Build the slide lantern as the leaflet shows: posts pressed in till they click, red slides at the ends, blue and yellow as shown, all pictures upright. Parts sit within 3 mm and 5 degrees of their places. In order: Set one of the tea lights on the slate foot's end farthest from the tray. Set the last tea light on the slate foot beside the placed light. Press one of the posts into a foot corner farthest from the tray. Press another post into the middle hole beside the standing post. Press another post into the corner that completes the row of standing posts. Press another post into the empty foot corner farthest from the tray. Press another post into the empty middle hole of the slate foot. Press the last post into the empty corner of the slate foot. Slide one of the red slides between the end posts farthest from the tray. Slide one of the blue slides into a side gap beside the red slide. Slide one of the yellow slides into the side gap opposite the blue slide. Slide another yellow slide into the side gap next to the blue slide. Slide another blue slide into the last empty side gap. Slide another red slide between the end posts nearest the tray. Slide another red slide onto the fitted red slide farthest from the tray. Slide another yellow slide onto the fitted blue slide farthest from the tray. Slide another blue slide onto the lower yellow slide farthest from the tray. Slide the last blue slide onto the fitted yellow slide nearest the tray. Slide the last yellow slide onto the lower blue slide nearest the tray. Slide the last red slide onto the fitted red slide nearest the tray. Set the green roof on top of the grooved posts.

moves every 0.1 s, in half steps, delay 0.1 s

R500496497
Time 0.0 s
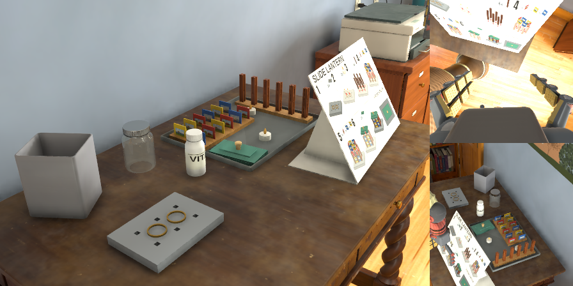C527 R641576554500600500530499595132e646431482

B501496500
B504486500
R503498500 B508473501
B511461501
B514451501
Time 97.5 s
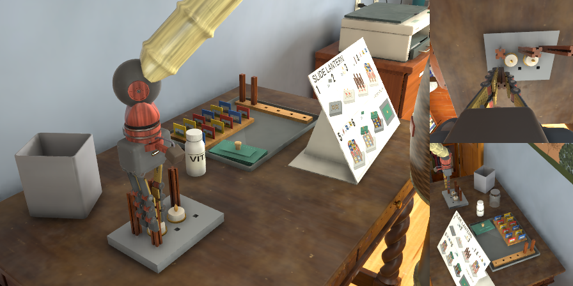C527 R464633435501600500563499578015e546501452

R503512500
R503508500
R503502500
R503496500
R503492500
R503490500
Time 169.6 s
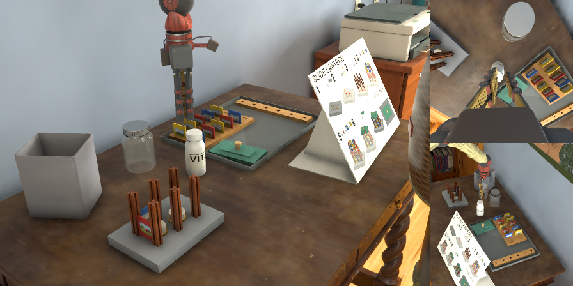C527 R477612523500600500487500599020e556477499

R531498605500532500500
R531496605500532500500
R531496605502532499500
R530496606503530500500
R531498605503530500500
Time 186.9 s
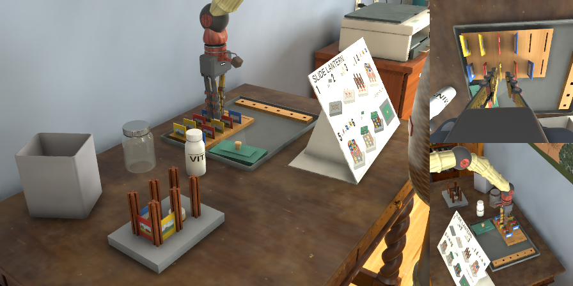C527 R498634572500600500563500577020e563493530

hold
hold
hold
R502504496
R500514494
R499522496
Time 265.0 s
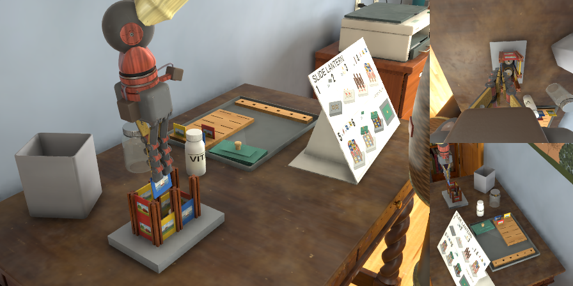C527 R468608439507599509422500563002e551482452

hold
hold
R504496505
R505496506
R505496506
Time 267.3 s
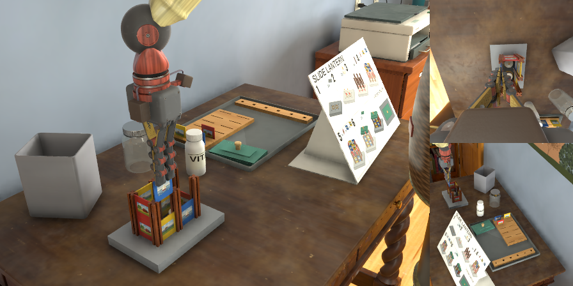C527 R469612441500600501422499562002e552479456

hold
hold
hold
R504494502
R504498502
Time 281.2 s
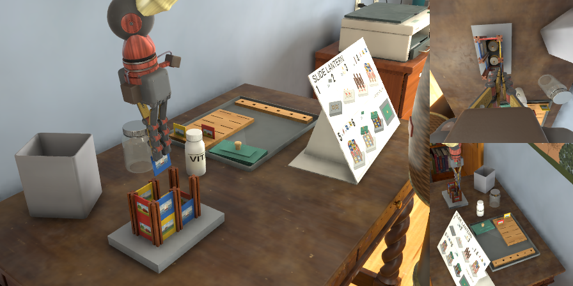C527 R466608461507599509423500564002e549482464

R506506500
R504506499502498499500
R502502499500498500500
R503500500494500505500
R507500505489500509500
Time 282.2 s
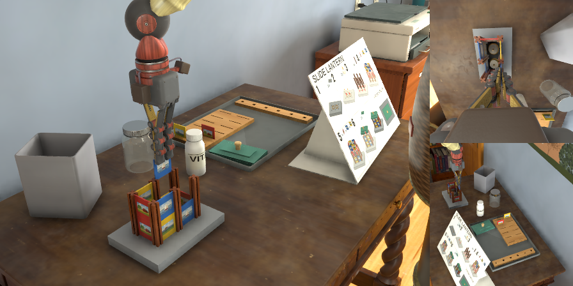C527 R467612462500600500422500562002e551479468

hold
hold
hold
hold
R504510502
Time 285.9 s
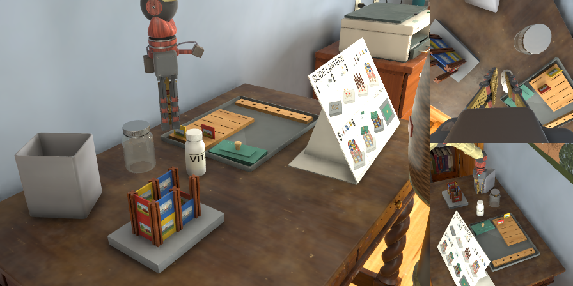C527 R468613510500600500483500599020e551481494

R504494588501538502500
R506496587501538502500
R506496587500538500500
R504496588500538500500
R504500585502538499500
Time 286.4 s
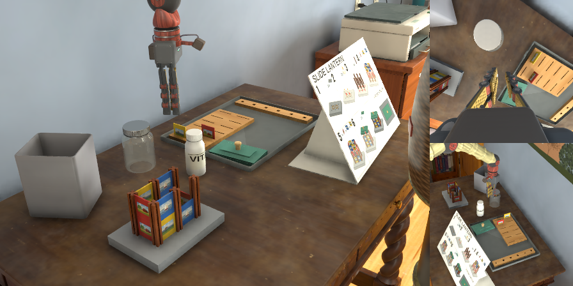C527 R468613533500600499519501598020e552485506

R503502581503538500500
R504506576501538502500
R504516567501538502500
R505526559500536500500
R504546554500528500500
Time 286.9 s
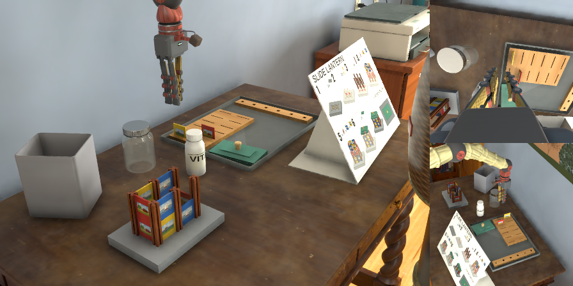C527 R468615555500600499552500585020e553494518

R505566549501516502500
R506572535
R504562517
R501542504
R503524497
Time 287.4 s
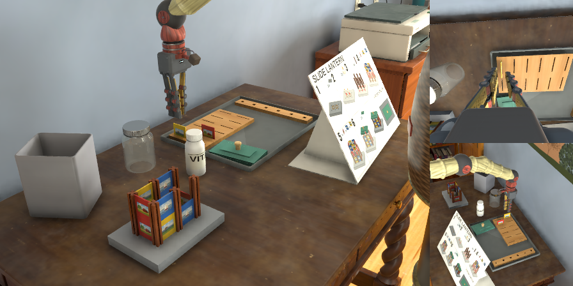C527 R469631566500600499564501577020e552512524

R503506497
hold
hold
hold
R503498497
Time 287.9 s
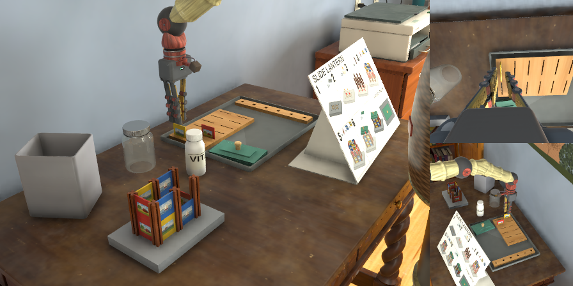C527 R469635566500600500563500577020e552515524

hold
hold
hold
R503508497
R503522497
R504528499
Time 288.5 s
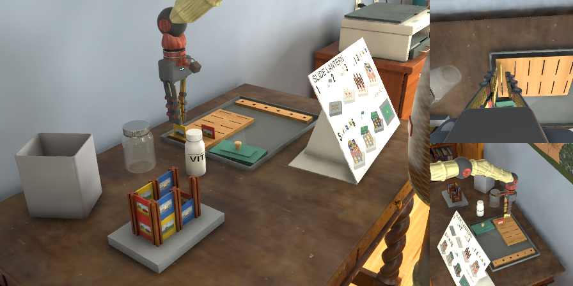C527 R468636566499600500563500577020e552516524

R503518500
R504506499
R503498497
R503494497
R503496497500500500480
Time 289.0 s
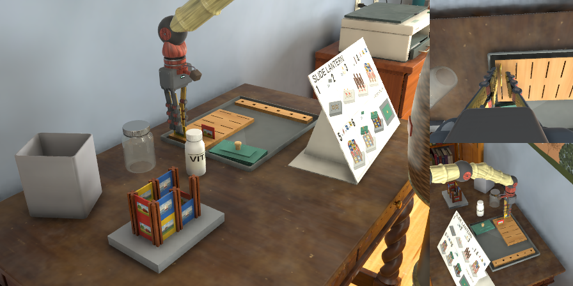C527 R469641566500600500563500577020e552520524

hold
hold
hold
hold
hold
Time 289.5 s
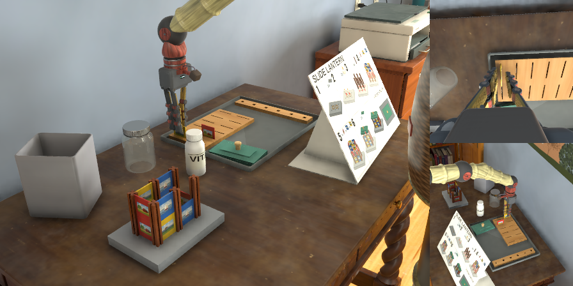C527 R468641566500600500563500577017e552521524

hold
hold
hold
hold
R504494499
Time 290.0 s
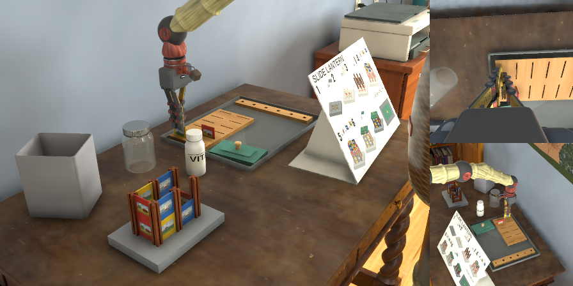C527 R468641566500600500563500577002e552520524

hold
hold
hold
R504480499
R504460499
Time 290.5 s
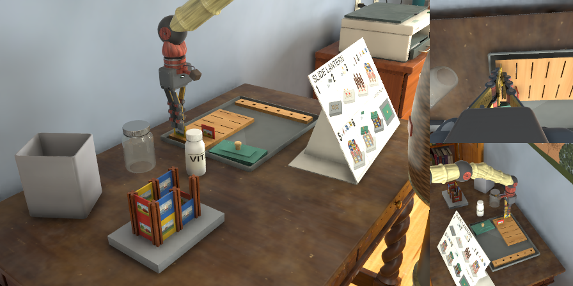C527 R468641566500600499563501577002e552520524

R504428499
R505406496
R502390493
R503390485
R504398468500498497500
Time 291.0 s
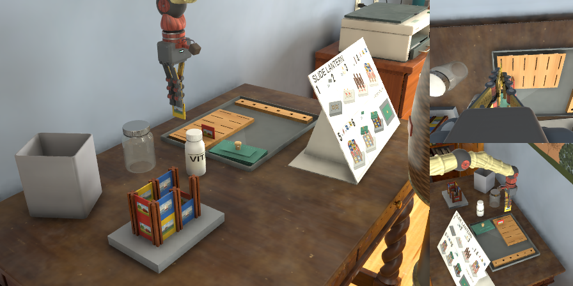C527 R469619565499600500563501577002e553503523

R505410451500494497500
R505432441500480497500
R507452437499468496500
R509470430499464496500
R508478423499464496500
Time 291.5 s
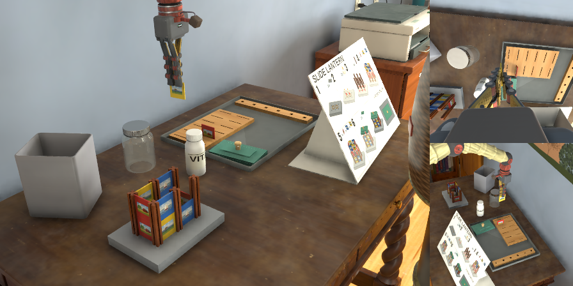C527 R470602552501600501550499587002e555484516

R508486414499462496500
R510492410500462497500
R510496407500462497500
R509496406500462497500
R511496404499464496500
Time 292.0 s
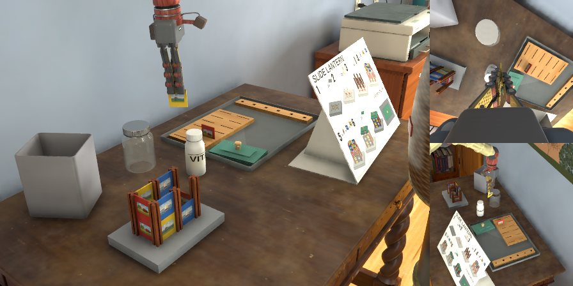C527 R472600528504600502517497599002e556475503

R510496407497464497500
R509494408497462497500
R512498409499462496500
R509496408500464497500
R510496407500464497500
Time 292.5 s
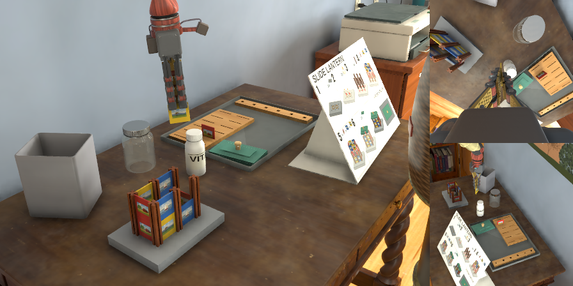C527 R474600503506600504482497598002e555470489

R510496407499464498500
R510496410497462497500
R510496410499462496500
R509496408499464496500
R510496407500464497500
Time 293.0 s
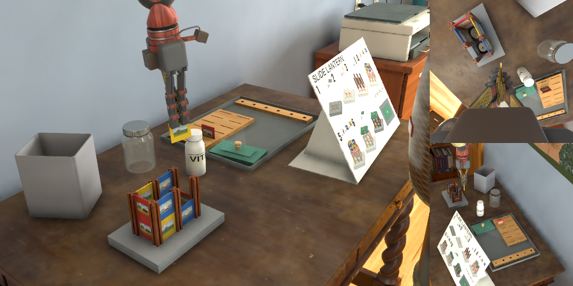C527 R475600478507600507450498586002e556468475

R510498410499462498500
R510502416499464498500
R509508424499466496500
R507524444500476497500
R506538466499488498500
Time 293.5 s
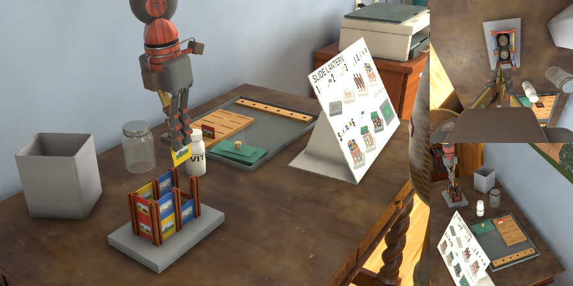C527 R477601455508599510424500565002e556469462

R504534486
R504520499
hold
R504498502
hold
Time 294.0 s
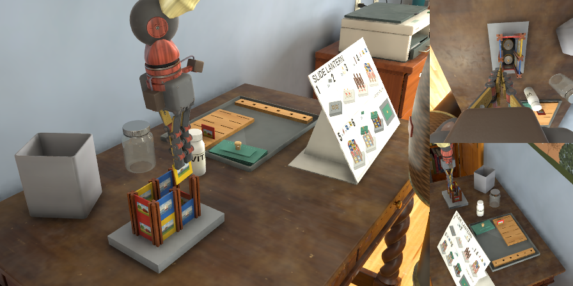C527 R477608452508599509423500563002e554474459

hold
hold
hold
hold
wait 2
R503504500
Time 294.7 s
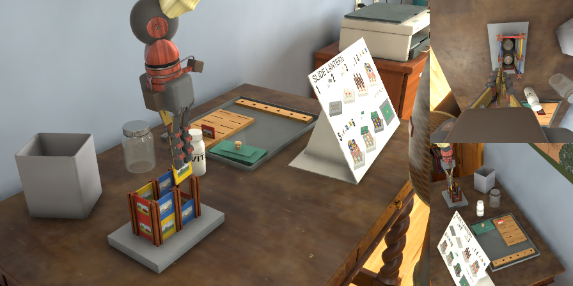C527 R477609452508599509423500563002e554474459

R503510500498498501500
R502510499
R502502499
R503498500495500504500
R505498503489500509500
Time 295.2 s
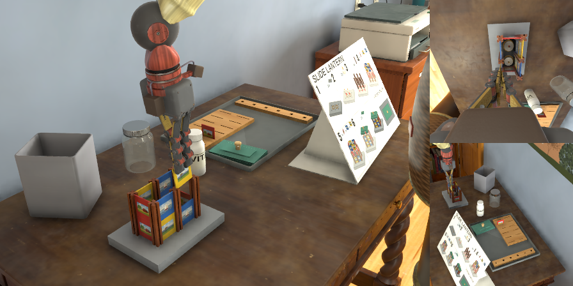C527 R477611451507599509422500563002e554476459

R506500508486500512500
R506500508488500510500
R505504506492500506500
R504508505
R504508502
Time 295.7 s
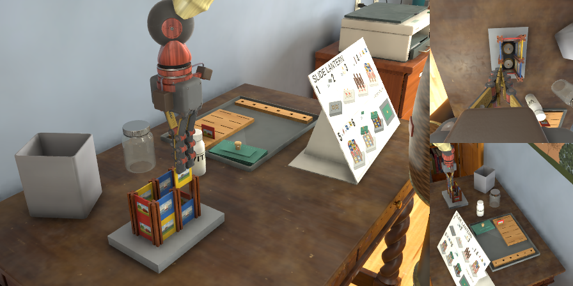C527 R478612453500600500422500563002e556472462

hold
hold
hold
R504508502
R504522502
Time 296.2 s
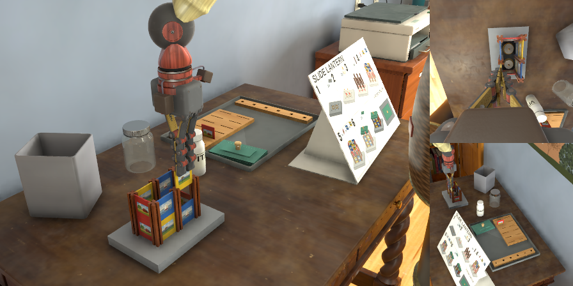C527 R478614453500600500422500563002e556473462

R504530502
R501524502
R501512502
hold
hold
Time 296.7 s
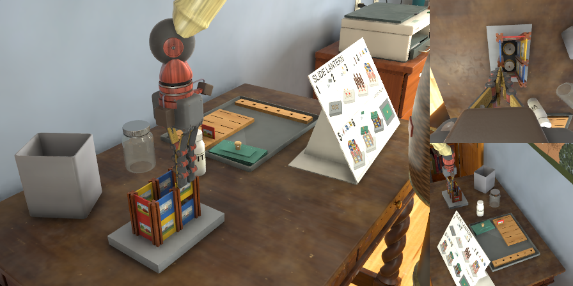C527 R478620453500600500422500563002e554477462

hold
R503498500500500500514
R503498500
hold
hold
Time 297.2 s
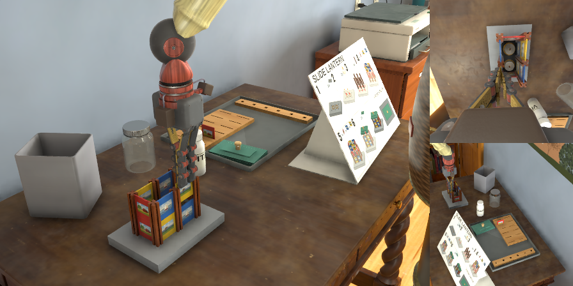C527 R478620453500600500422500563007e554477462

hold
hold
hold
hold
R502478506
R502462512500502500500
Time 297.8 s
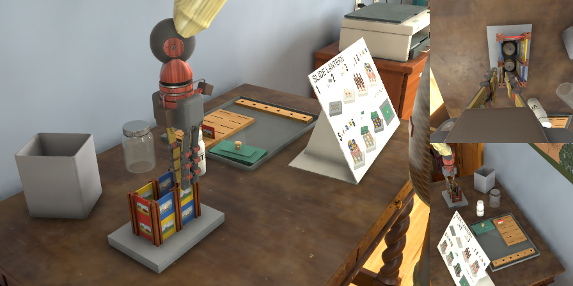C527 R478620453500600500422500563020e554477462

R506456532500512500500
R513466555500524500500
R512478576500532500500
R511490590500536500500
R512496595500538500500
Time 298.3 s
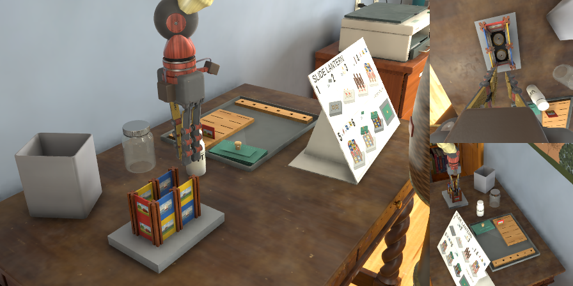C527 R480612466500600500435500576020e556470469

R514498593500538500500
R514496591500538500500
R514496591502540499500
R514496593502540499500
R514498593502538499500
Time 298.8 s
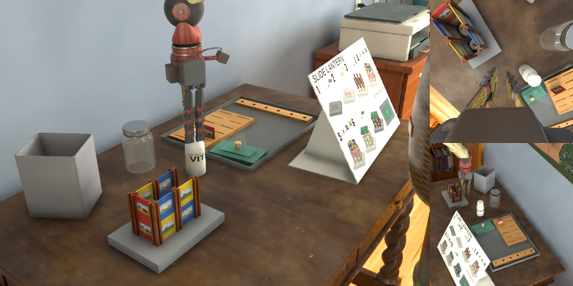C527 R482612491500600499466501594020e558469482

R514496593501538502500
R514496593501538502500
R514496593500538500500
R514496593502538499500
R512496592502538499500
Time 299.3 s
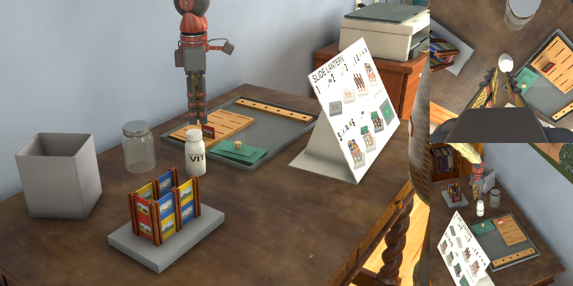C527 R485612516500600499501501600020e559470496

R512498592501538502500
R514498593501538502500
R514496593502538499500
R513500589502538499500
R513508583500538500500
